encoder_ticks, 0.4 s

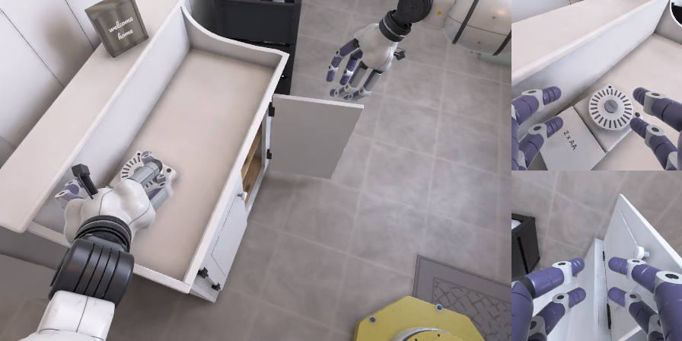R joints 93 15 -95 49 -72 66 49, 996 -94 564, 14 38 -91, -94 33 0, 39, tips 29 -32 234, 29 32 234, -29 32 234, -29 -33 234. L joints -17 114 10 110 -108 27 -42, 836 648 763, 77 -6 -63, -4 -100 3, 122, tips 29 74 234, 29 -74 234, -29 -74 234, -29 74 235. Torso joints 314. Camera 419 487 1432, 41 -18 -89, -42 -91 -1
3101,2219,967,2603,1226,2800,2609,39,29,-32,234,29,32,234,-29,32,234,-29,-33,234,1853,3347,2167,3302,817,2350,1573,122,29,74,234,29,-74,234,-29,-74,234,-29,74,235,314

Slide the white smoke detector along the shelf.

3101,2219,967,2603,1225,2799,2609,40,29,-33,234,29,33,235,-29,33,235,-29,-32,235,1805,3276,2218,3309,659,2289,1622,122,29,74,234,29,-74,234,-29,-74,235,-29,74,234,314
